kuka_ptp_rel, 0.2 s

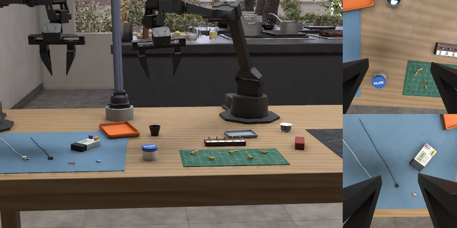R joints 45 9 79 2 95 50, 332 -184 223, -6 -1 -100, 7 100 -1, 39. L joints 52 26 56 -1 103 50, 347 102 209, -3 7 -100, 3 100 7, 66. Camera 1689 -90 413, -96 16 -23, 16 99 0

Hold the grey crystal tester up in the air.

R: PTP_REL {A1 -1.35, A2 7.33, A3 -3.71, A4 -0.34, A5 -4.20, A6 -1.41}
R: GRIP(35.7)
L: PTP_REL {A1 -0.62, A2 -1.93, A3 2.72, A4 -0.04, A5 -0.82, A6 -0.81}
